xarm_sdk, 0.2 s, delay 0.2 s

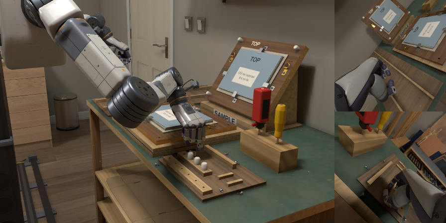R 455 -316 49, 0 1 -100, 22 -98 -1, 16, tips 15 25 124, 16 68 126, 6 44 74, -10 40 66, -22 39 60. L 451 321 203, 0 0 -100, -90 43 0, 5, tips 18 -33 106, 18 -61 108, 6 -43 74, -10 -40 66, -22 -39 60. Base. Camera -100 -1201 493, 44 85 -30, 89 -46 0
right.set_servo_cartesian([455.1, -315.9, 49.5, -179.5, 0.2, 12.5])
right.set_gripper_position(137)
right.move_thumb(15.2, 25.2, 124.4)
right.move_index(15.5, 67.9, 125.7)
right.move_middle(6.5, 43.7, 74.1)
right.move_ring(-9.6, 40.2, 66.1)
right.move_little(-21.6, 38.9, 59.6)
left.set_servo_cartesian([451.1, 321.1, 203.1, 179.9, -0.1, -115.8])
left.set_gripper_position(43)
left.move_thumb(17.8, -32.6, 106.2)
left.move_index(17.9, -61.4, 107.6)
left.move_middle(6.5, -43.4, 74.5)
left.move_ring(-9.9, -40.2, 66.0)
left.move_little(-21.5, -39.5, 59.6)
base.move(0.0, 0.0, 0.0)

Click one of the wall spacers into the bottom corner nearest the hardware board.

right.set_servo_cartesian([455.1, -315.6, 44.5, -179.9, -0.2, 14.6])
right.set_gripper_position(134)
right.move_thumb(15.4, 25.3, 124.4)
right.move_index(15.3, 68.3, 125.6)
right.move_middle(5.7, 43.7, 73.9)
right.move_ring(-10.2, 40.2, 66.0)
right.move_little(-21.4, 38.8, 59.9)
left.set_servo_cartesian([451.1, 321.1, 203.0, 179.9, -0.1, -115.8])
left.set_gripper_position(46)
left.move_thumb(17.7, -32.5, 106.2)
left.move_index(17.8, -60.9, 107.4)
left.move_middle(6.4, -44.1, 74.3)
left.move_ring(-9.9, -40.0, 66.3)
left.move_little(-21.3, -39.5, 59.7)
base.move(0.0, 0.1, 0.0)
